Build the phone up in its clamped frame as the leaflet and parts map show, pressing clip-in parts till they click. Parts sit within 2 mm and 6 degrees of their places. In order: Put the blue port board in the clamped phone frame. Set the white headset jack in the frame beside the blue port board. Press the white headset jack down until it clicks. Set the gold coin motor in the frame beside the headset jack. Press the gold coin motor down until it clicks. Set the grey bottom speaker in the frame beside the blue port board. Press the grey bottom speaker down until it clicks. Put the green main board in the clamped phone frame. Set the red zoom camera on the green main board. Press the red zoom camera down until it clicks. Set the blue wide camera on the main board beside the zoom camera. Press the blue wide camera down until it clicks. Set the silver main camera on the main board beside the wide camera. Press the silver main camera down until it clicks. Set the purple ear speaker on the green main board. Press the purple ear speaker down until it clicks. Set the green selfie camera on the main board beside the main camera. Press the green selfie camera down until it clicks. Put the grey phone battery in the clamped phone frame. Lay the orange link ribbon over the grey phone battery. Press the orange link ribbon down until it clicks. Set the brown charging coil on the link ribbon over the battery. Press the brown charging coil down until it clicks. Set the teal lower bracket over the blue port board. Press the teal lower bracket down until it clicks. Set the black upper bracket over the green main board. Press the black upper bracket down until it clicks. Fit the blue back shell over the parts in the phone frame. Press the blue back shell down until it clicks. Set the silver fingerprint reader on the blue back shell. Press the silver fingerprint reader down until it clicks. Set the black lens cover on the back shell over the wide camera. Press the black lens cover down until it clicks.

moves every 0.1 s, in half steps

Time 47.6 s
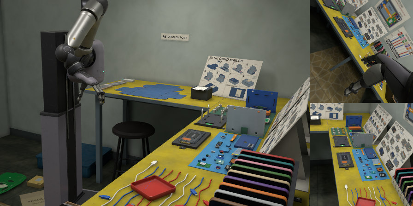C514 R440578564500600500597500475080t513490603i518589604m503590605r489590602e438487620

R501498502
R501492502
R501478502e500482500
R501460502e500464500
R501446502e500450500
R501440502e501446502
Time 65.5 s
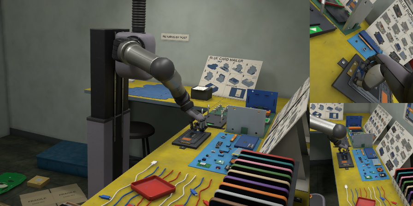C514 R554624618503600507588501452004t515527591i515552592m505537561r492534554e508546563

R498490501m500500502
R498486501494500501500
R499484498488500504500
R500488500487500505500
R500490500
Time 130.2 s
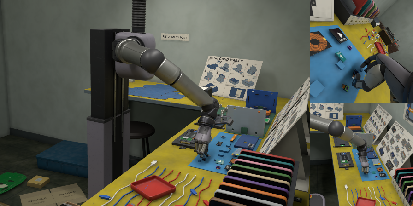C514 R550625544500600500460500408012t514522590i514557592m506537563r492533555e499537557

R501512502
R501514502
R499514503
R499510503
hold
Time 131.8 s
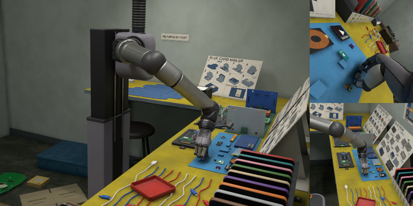C514 R550628544500600500459500409005t514524590i515547592m506537563r492533555e500539557

Rt501504499i501498498
Rm500500497r500500497
Rt500502500i500496499m500500497
Ri500496499r500500498
Rt500503499m500500497r500500498
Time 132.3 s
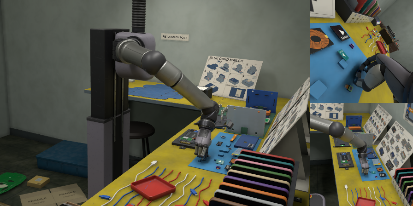C514 R550628544500600500459500409003t515526590i515547592m506537558r492533552e500539557

hold
hold
R499492503r500501499
R500482504500498500500
R500468509500494500500
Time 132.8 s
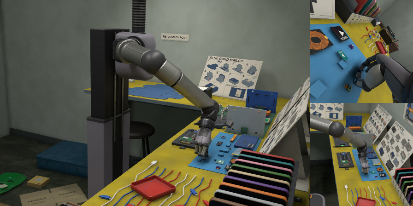C514 R550626545500600500460500408003t515526590i515547592m506537556r492534550e499538557

R499458519500484500500e478478489
R495464543500460500500e472478485
R493476569500432500500e466480482
R490490593500408500500
R488494608500394500500
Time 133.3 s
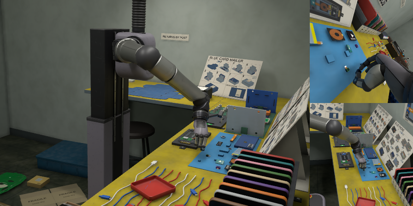C514 R549621556500600500498500400003t515526590i515547592m506537556r492534550e494534554

R489496616500386500500
R489498621500382500500
R489500621500382500500e475488491
R489500616500386500500
R489500600502402499500
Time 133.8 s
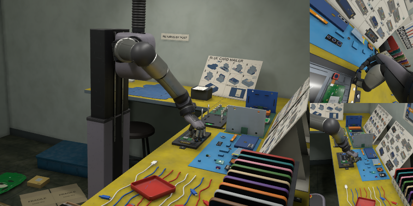C514 R547621579500600499571500430003t515526590i515547592m506537556r492534550e490531553

R492500579502422499500
R494500553500450500500
R497500529500474500500
hold
hold
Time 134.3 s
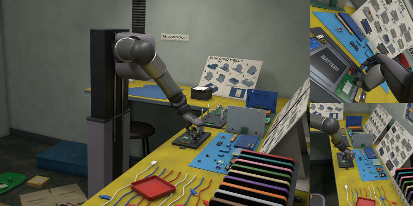C514 R546621587500600500588500453003t515526590i515547592m506537556r492534550e489530553

hold
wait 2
R501502502508500498500
R501506502513500495500
R499510503512502494500
R499510503509502495500
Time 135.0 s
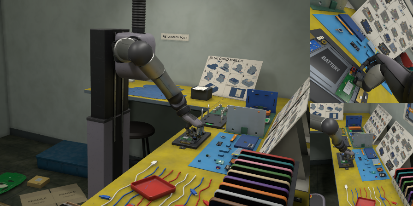C514 R546622588502600504588501453003t515526590i515547592m506537556r492534550e487530552

hold
R502506504
hold
Rt500502499i501497499
Rt500501500i500499500
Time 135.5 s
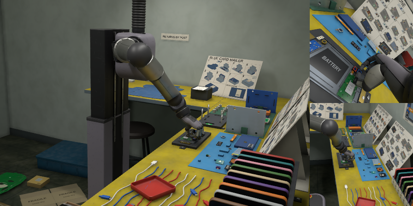C514 R546624588503600507588500452003t514526590i515547592m506537556r492534550e486532552

Rt500499500i500501500
Rt500497500i499503500
Rt500496500i499504500
Rt500499500i499506500m500500502r500500502
Rt500501500m500499504r500499504
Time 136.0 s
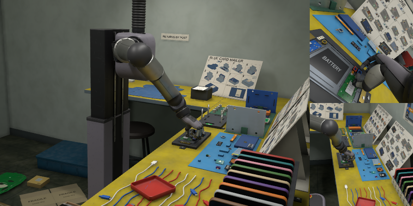C514 R547624588503600507588500452008t514523590i515551592m506537556r492534550e486532552

Rt500502500m500500505
Rr500500503
Rt500501500m499500503r500500502
R500496500
R500492500
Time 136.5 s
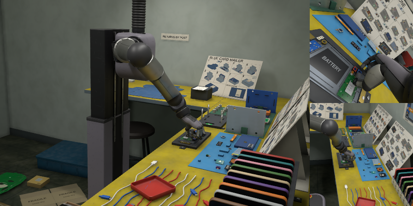C514 R547623588503600507588500452007t514525590i514554592m505536562r492534555e486532552

R498490501t500504500i501495500
R494488501495500503500i501494500
R488486499489500506500
R488488499488498506500t500502500i500494499
R490490498489500506500i500494499
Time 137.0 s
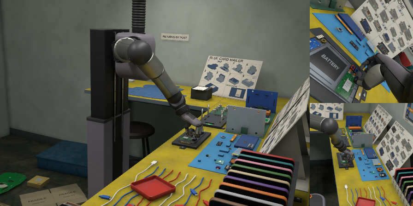C514 R545621587501600502588500453000t514529591i515547592m505536562r492534555e487530552

Rt500502500
R496496500t500503500i501496500
Rt500504500
Rt500504500
Rt500504500
Ri500499499
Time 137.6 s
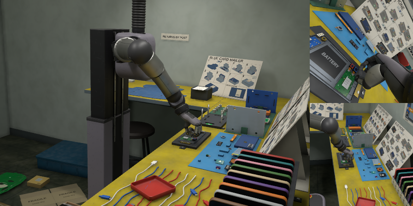C514 R544621587500600500588500452000t514533591i516543592m505536562r492534555e487529552

Rt500502498i500496497m500500499
Ri500496498m500500498r500500498
Rt501502498m501500497
Rr500500497
R502500504m500500498
R503504505m500500498r500501498e499510498
R504508507e504512500
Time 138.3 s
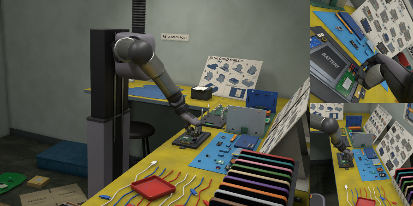C514 R544621587500600500588500452000t514533590i516542592m505536558r492534552e487529552

R501510506
R500510504
R499510503t500502499i500498498
R501512502
R501514502
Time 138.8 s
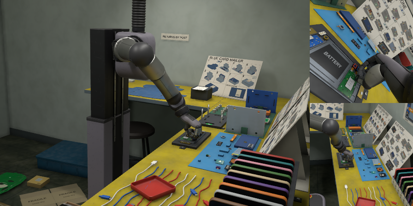C514 R545623588500600500588500452000t514533590i516542591m506536558r492535551e488531552

R501518502
R499522503t501504499i501497499m500501499r500500499
R499524503t501504499m500500498r499501498
R499526503
Rm500500498r500501498
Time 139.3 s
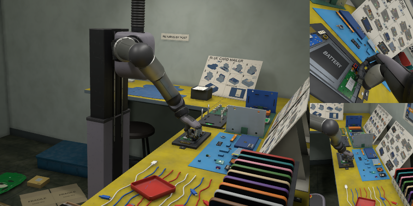C514 R545624587502600500588499452000t515533589i517541589m506537556r491535549e489532552

R500526504
hold
Rm500501499
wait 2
R498518505500498504500t500503501i499498501
R498510505t500497502i499505503m500499503r500499503
R498494505t500491503i499513503m500500505r500499505
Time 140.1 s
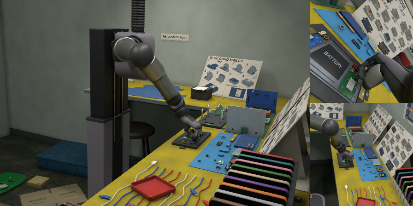C514 R545624588501600500588499453000t514532588i517542589m506537556r492535550e489532552

R499482503t500488502i498516503m500499507
R508478507i497517503m500500506r500499504
R520480512500504500500r500499503
R549488529500508500500t500498500i499503500
R578494545500514500500i500499500e588510540
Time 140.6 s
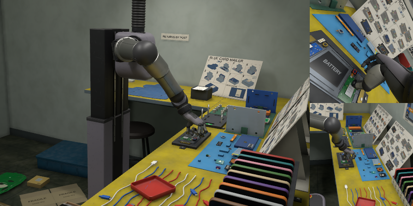C514 R549621590500600500587500450014t514521590i514559592m506537563r492534555e492530554

R605498563500518500500e614514558
R621500572500522500500e618522570
R627500576500522500500
R623502576500522500500
R604506565500518500500
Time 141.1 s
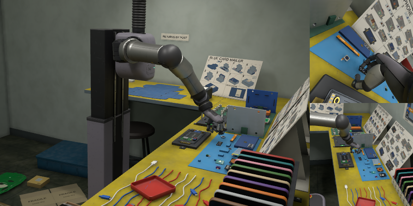C514 R573622603500600500579500438014t514521590i514558592m506537563r492534555e514533567

R580514553500514500500
R549516533
R525514518
R508508507499502498500
hold
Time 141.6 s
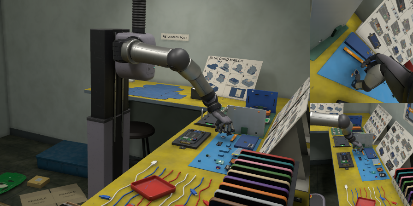C514 R582624608500600500575500434014t514521590i514558592m506537563r492534555e523537577

hold
R501500502
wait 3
R498504501
R498508501500498500500
R498514501
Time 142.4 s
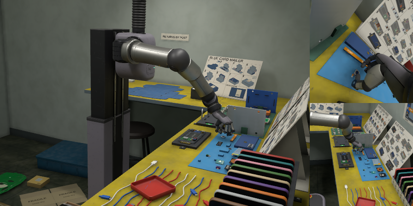C514 R582625608500600500575500434014t514521590i514558592m506537563r492534555e523538577

R498516501
R498514501
R498510501
R498506501
hold
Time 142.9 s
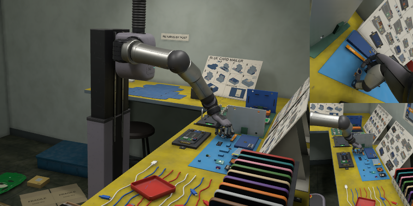C514 R582628608500600500576500435014t514521590i514558592m506537563r492534555e523539577

hold
Rt500504500i500496500
Rt500505500i501495500
Ri501495500
Ri501495500
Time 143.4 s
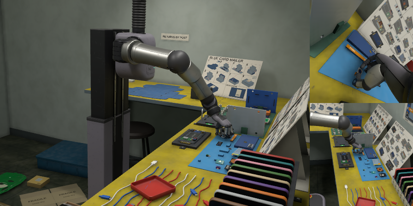C514 R581628608500600500576500435008t514525591i515554592m506537563r492534555e523540577

Rt500502500i500495500
Ri500495500
Rt500499499i500499499
Rt500501499i500498498m500500498r500500498
Rm500500497
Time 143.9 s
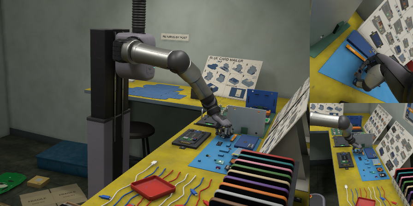C514 R581628608500600500576500435006t514525590i515550592m506537563r492534555e523540577

Rt501504499i501497499r500500497
Rm500500497
Rm500500497r500500498
Rr500500498
Ri500497499m500500497
Rr500501498
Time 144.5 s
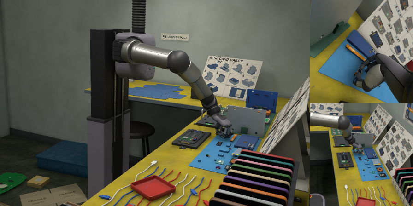C514 R581628608500600500576500435005t515526590i516550592m506537557r492534551e523540577

R501496502
R501488502
R498474501
R492458497500498500500e484478479
R474454484500496500500e473472465
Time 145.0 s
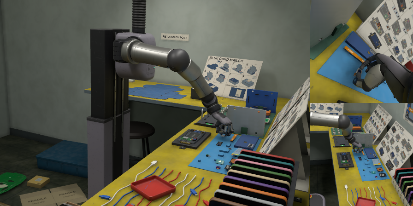C514 R581625608500600500576500435005t515525590i515550592m506537556r492535550e523538576

R448464466500490500500
R420478447500484500500
R397490432500480500500
R381494422500478500500
R372496420500476500500e368480416
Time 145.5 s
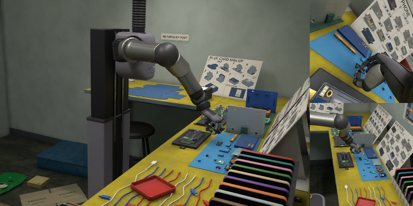C514 R566620597500600500582500443005t515525590i515550592m506537556r492535550e509531563

R378498426501478502500
R391500435501480502500
R417504453500484500500
R447510471500490500500
R472514485
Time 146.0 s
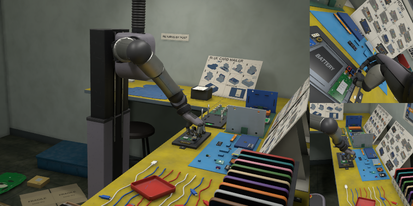C514 R546621585500600500589500455005t515525590i515550592m506537556r492535550e485529552

R488514495
R496510497
hold
hold
hold
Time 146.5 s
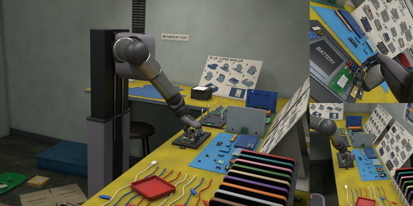C514 R544623583500600500590500455005t515525590i515550592m506537556r492535550e484530551

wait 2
R501502502515502499500
R500504500529504496500
R500504500529506494500
R500504500521504496500
R501504502
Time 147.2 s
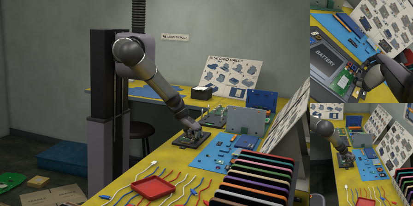C514 R544623584503599513589504454005t515526590i515550592m506537556r492535550e479531550

Rt500502499
Rt500501500i500499500
Rt500499500i500501500
Rt500498500i500503500
Rt500496500i500504500
